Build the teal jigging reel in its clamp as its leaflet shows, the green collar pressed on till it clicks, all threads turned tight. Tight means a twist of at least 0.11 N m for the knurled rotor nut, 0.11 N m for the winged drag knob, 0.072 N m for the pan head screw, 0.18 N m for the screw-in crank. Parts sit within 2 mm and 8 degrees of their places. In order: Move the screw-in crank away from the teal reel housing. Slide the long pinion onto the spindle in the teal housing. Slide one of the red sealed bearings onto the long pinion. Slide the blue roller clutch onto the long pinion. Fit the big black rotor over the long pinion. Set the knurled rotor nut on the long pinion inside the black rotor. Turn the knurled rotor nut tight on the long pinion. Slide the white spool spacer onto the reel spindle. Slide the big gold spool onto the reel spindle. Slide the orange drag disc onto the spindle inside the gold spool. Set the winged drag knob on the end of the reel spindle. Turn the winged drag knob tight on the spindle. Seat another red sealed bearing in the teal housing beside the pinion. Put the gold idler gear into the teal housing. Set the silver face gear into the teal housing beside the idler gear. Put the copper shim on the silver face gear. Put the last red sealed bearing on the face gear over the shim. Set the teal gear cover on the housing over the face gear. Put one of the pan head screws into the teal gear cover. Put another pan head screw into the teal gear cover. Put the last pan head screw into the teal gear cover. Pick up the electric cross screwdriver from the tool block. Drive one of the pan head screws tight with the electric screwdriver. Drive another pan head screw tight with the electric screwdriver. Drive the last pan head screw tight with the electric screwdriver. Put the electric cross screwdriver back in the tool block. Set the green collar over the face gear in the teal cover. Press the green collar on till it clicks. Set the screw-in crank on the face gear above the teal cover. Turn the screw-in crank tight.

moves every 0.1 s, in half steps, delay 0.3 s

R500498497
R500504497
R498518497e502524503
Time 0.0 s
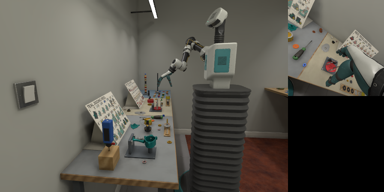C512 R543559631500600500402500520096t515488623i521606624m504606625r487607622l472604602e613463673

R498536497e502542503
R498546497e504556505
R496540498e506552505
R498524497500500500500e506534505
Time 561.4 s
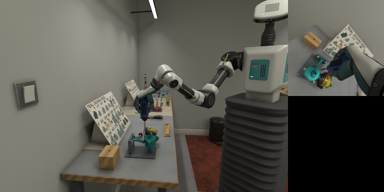C512 R494566462499599511401498513035t513522624i522571625m504573626r487574621l472569609e581557484

R505508504502502499500t510541484r500494500
Rt515542485i499485496r499494500l501500500
Rt518543484i499487496m499489496
R504506505t519543484r499493499l500500501
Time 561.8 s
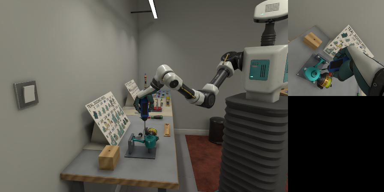C512 R494566462499599511401498512035t504520623i522567624m505573625r488577621l472568609e581557484

hold
Rt521543483m499489497l499499500
hold
Rt522544483r498494499l500501500
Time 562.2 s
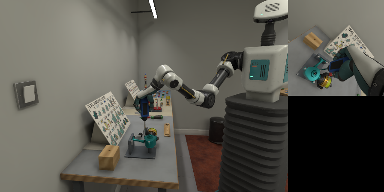C512 R494566462499599511401498511035t505520623i523567624m505573625r488577621l471569610e581557485

hold
Rt523544482
R504504502502504499500t524544482l501499499
R505500504502498499500
R507496502500494500500
R506490501500490500500
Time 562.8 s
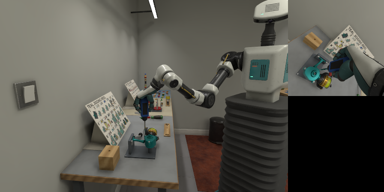C512 R494566462499599512401498511036t506520623i523568624m505573625r488578621l471570610e581557485

R506486501500486500500i498484496l499499500
R506484501501484502500
R507480500501488504500i498481494m499487496
R513480497502496506500t517542482l502501500
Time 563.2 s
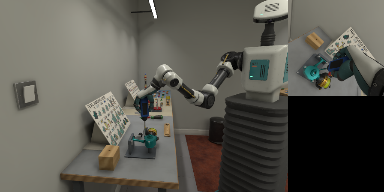C512 R495565462499599512400499502036t511521624i523570625m505574625r487577621l471568609e581558487

R516478495502502509500
R519478495500506510500
R513480497500506507500t516540482i497478493r500494499l500498500
R499478498500506497500
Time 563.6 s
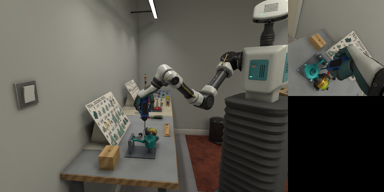C512 R496565463496599512400497492036t515523624i523572625m504574626r487576621l471568609e583561488

R484478499499506488500
R476480501496506485500t504540483m500486495r501495500l501502500
hold
R498480501500506503500
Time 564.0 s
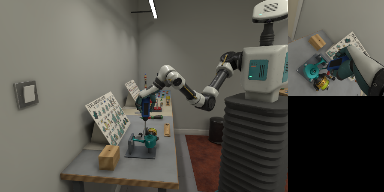C512 R496565462497599512400498492036t516522624i523572625m504574626r487575621l472567609e582560487

R513478500502504509500t507540484r501494499l500498500
R516478501502504509500
hold
R506480498t506540484l501501500
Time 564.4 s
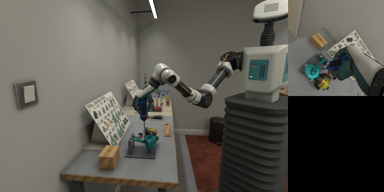C512 R494565462501599511400502493036t513522624i523572625m504574626r487576622l472569609e581558488

hold
R504480499501500502500
R504480499501492502500l500499500
R507480500502484503500
R517484499502480506500
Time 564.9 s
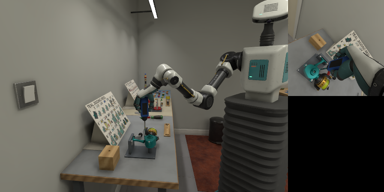C512 R495565462499599511400499494036t512522624i522572625m504574626r487575622l473568609e581559488

R523504497503480508500
R509504498502488503500
R492502499501494492500
R480498503498498484500
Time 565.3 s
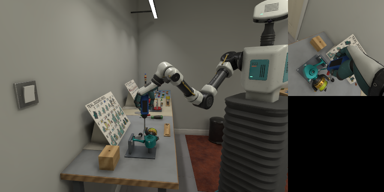C512 R497562462494599511402496483035t515523624i522572625m503573626r487573621l472567609e583561489

R481494505498500484500
R497494502499502496500t502539484l500501500
R514492499500500507500
R520494497502500509500
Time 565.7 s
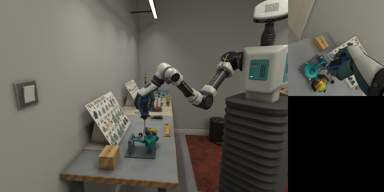C512 R494563462499599511402501479035t515523624i522572625m503573626r487573621l472567609e578558490

R513492497502500506500
hold
hold
hold
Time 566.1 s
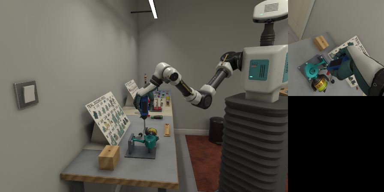C512 R496563462497599511402499479035t515523624i522572625m503573626r487573621l472568609e580560490

Rt501539484l500499500
R504492499
R512484499500504500500
R519476495500510500500
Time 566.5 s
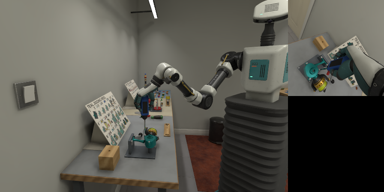C512 R496563462496599511402499479035t515523624i522572625m503573626r487573621l472568609e581560490

R535476493500522500500t501539484m502487496l501501500
R548486491501532502500
R557494489501538502500
R557496489500538500500l500499500
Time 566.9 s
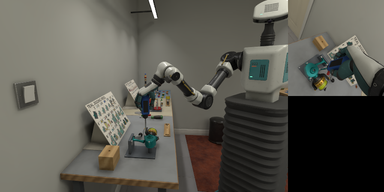C512 R498561462497599511401499483035t514523624i522572625m503573626r487574621l472567609e582559487

R542502493502530499500
R526512495502518499500
R512512499
R506502501500502500500
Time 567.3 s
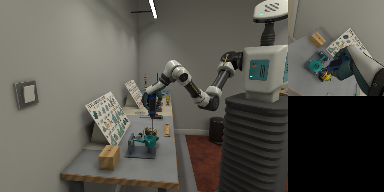C512 R508560460499599511400498508035t514523624i522572625m504574626r487574621l472568609e589561480

hold
hold
hold
R504500499
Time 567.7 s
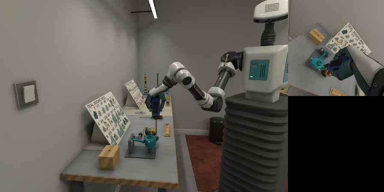C512 R510563460500599512401499514035t514523624i522572625m504574626r487574621l472568609e591562480

R504506502498500501500
R504508502
R503506500
R503506500
R504506499501500502500
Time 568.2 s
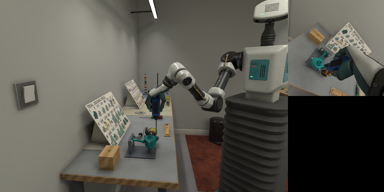C512 R510564460500599511401499513035t514523624i522572625m504574626r487574621l472568609e592563481

Rt500539484
hold
hold
hold
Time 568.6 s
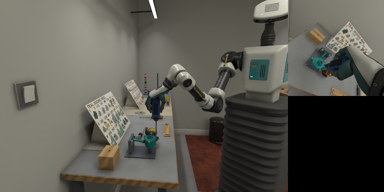C512 R510565460499599511401498514035t514523624i522572625m504573626r487574621l472568609e592564481

R503506500
R503508500
hold
R503508500
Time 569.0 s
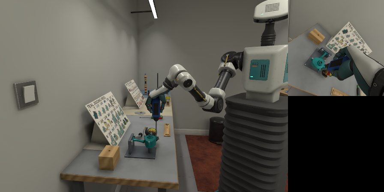C512 R510565460499599511401498514035t512522624i522571625m504573626r487574621l472568609e592563481

hold
Rt505540484i499481494m500488496
hold
hold
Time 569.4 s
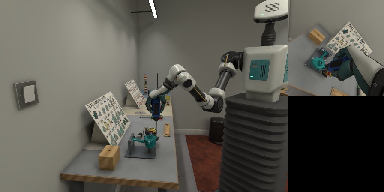C512 R510566460499599511401498513035t510521624i522570625m505573625r488575621l472568609e592564481

Rt508541485i498483496r500495499
hold
Rt516542485i498487497m499489497r499494499
Rt519543485i498489497
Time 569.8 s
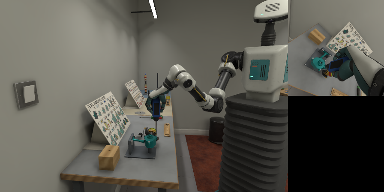C512 R510566460499599511401498512035t504520623i523567624m505573625r488577621l472568609e592564481

Rt520543484r498494500l499500500
Rt521544484
Rt522544484
hold
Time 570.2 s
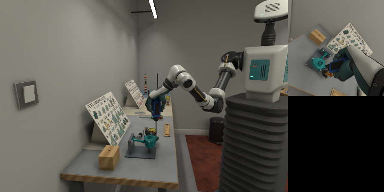C512 R510566459499599511401498511035t502519623i522566624m505572625r489578621l472568609e592564481

Rt523544483l501500500
Rt524544482
hold
Rt524545482i498487496l500499500
hold
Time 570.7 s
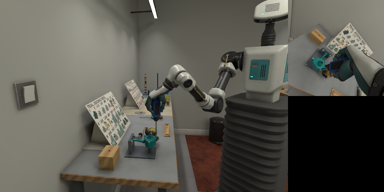C512 R510566460499599511401498511035t504519623i522566624m505572625r488578621l471568609e592564481

R504502502500496500500t524544482r498494499
R506498501500486500500l500501500
R506494501500478500500
R507488500502476499500
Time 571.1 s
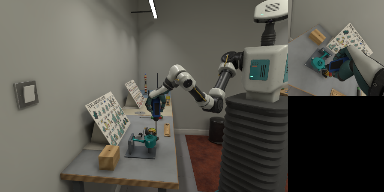C512 R510566460499599511401498510035t506520623i522568624m505573625r488578621l471568609e592564482

R507486500500474500500t520544481i498482495
R506482498501476502500
R510480497501484504500t516542482i498479494r500496500l502499500
R515478496502494509500
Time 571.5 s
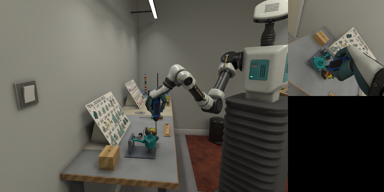C512 R511565460498599511400499492036t513521624i522571625m504574626r487576621l471569609e592566485

R519478495500502510500t511540483i498476493m500487496r500496500
R516478495500504510500
R505478496498504501500t510539483r501495499
R492478499497504492500
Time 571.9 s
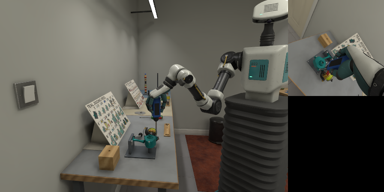C512 R512565460494599512402496481036t518523624i522574626m504574626r486575622l472568609e594568485

R480478500497504487500t502539484i499477493r502494499
R476478501497504487500
R490480500499504496500
R512480499499504508500
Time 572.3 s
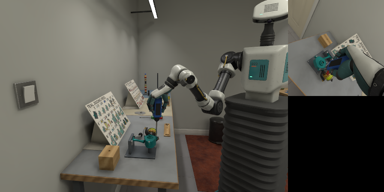C512 R512565460496599511402498481036t518523624i521573626m504573626r487573622l473568609e592566486

R523488497
hold
hold
R500500500
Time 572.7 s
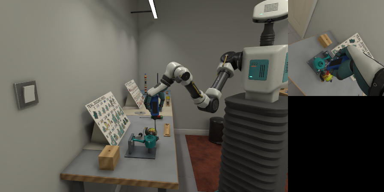C512 R510563460497599510402499482035t517523624i522573626m503573626r487573622l473568609e591566485

hold
Rt501538484i498477493m502487495r500495499
R506492498
R504480499
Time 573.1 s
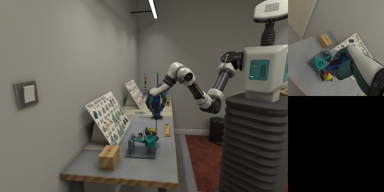C512 R511563460497599510402498483035t518523624i522573626m503573626r487572622l473568609e591566485

R501464502501500502500
R487454513501506502500
R472454526501512502500
R451468545501520502500t500539484i499477493r501495499
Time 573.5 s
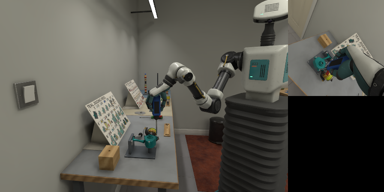C512 R511561460497599510402498483035t518523624i521573626m504573626r487572622l473568609e590564484

R440484556501524502500
R446496552503522500500
R462496537501516502500
R482496516
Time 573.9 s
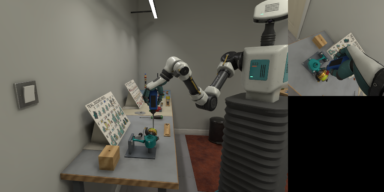C512 R504555466497599511400498492035t517523624i522573626m504573626r487572622l473568609e581560489

R496494505500504500500
hold
hold
R504494499501500502500t499539484
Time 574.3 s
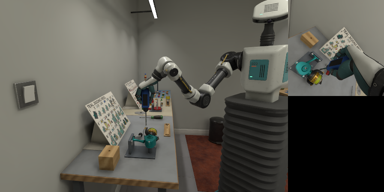C512 R496556473498599512400498502035t517523624i522573626m504573626r487572622l473568609e578558492

hold
hold
B502499503
B509495511
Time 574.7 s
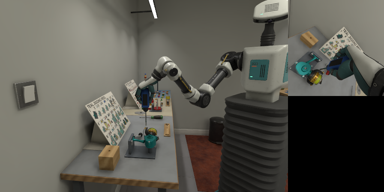C512 R496555473498599512400498502035t517523624i522573626m504573626r487572622l473568609e578558492

B519490524
B528486536
B535483545
B540481550
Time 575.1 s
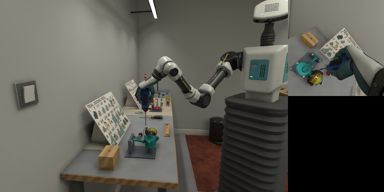C512 R495555469497599512400497500035t516523624i522573626m504573626r487572622l473568609e574558488

B540481550
B536483546
B529486538
B521490527
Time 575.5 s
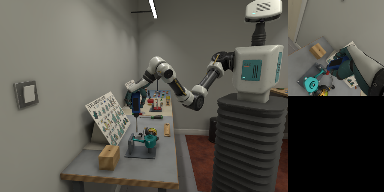C512 R481556442496599512401498486035t516523624i522573626m504573626r487572622l473568609e557558471

R509490505 B510495513
hold
hold
hold
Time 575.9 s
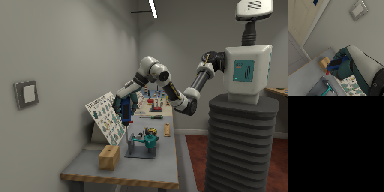C512 R475556420495599512403498476035t516523624i522573626m504573626r487572622l473568609e549558459

hold
hold
hold
hold
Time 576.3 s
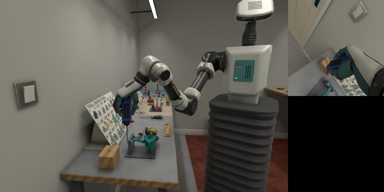C512 R476555421494599511403497476035t516523624i522573626m504573626r487572622l473568609e549558460

hold
hold
Rt499538484m500487496r501494498
hold
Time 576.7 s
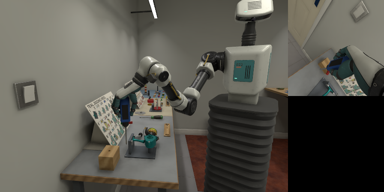C512 R475556421495599512403498476035t516523624i522573626m504573626r487572622l473568609e549558460

R474504512500510500500
R435518530501522502500
R405528548503530500500
R399532553501532502500
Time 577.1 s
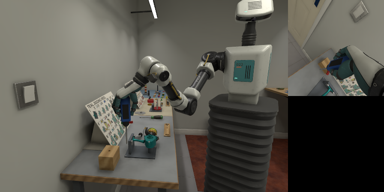C512 R475556421495599512403498477035t516523624i522572625m503573626r487572621l473568609e548558460

R415526548501528502500
R441516535500522503500
R470504520500512503500
R492498509
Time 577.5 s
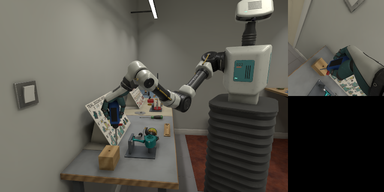C512 R457562429498599513400498496035t516523624i522572625m503573626r487572621l473568609e539552465

hold
hold
R503494500
hold
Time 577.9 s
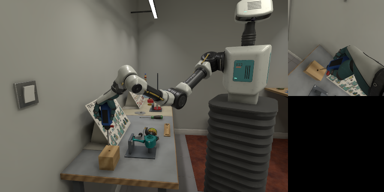C512 R451565433498599513400497504035t516523624i522572625m503573626r487572621l473568609e537551466

hold
R503502500
R504516499499500498500
R504524499
R504522499
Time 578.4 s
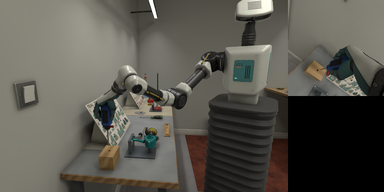C512 R450565433498599513400497503035t516523624i522572625m503573626r487572621l473568609e537551466

R503516500r501495499
R504512499
R504506499
hold
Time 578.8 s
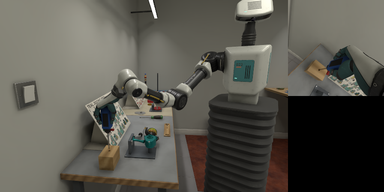C512 R451570433499599513400498503035t516523624i522572625m503573626r487572621l473568609e538553467

hold
hold
R503500500
R503506500
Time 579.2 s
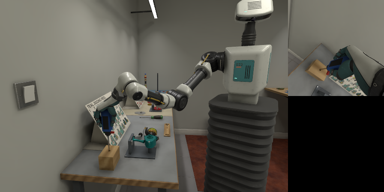C512 R451572433498599513400498503035t516523624i522572625m503573626r487573621l473568609e538553468

R504510502
R503510500
R503510500
R503510500
R504512502
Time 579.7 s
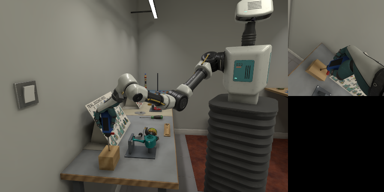C512 R451574433499599513400498503035t516523624i522572625m503573626r487573621l473568609e539554468

R504514502
R503516500
R503516500
R503516500
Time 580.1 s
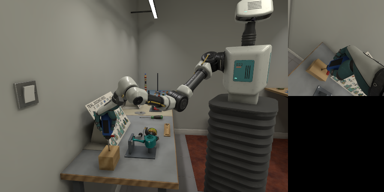C512 R451578433499599513400498504035t516523624i522572625m503573626r487573621l472568609e540555469

R503518500
R503516500
R503514500
R503510500
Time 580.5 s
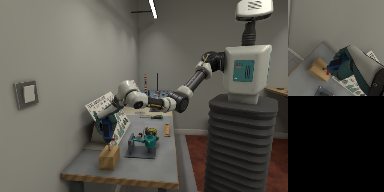C512 R451582433499599513400498503035t516523624i522572625m503573626r487573621l472568609e540557469

R504508499
hold
hold
Rt499539484i499478494l499499500
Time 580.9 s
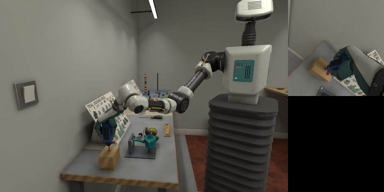C512 R451586433499599513400498503035t516523624i522572625m503573626r487573621l472568609e541558470

hold
hold
R503496500t499521494i499489497m501493498r501497500l500501500
Rt501500500i499500500m500499500r500499500l501500500
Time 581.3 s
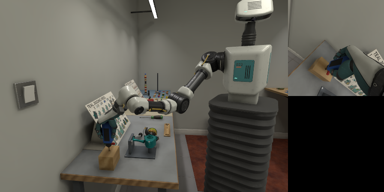C512 R451587433499599513400498503035t515523624i522572625m503573626r487573621l472568609e541558470

Rt500498500i500502500m500502500r500502500l501503500
Rt500497500i500504500m500504500r500504500l500505500
Rt500490499i500510500m500510499r500511500l500514500
Rt500485499i499514499m501512499r500511500l500516500
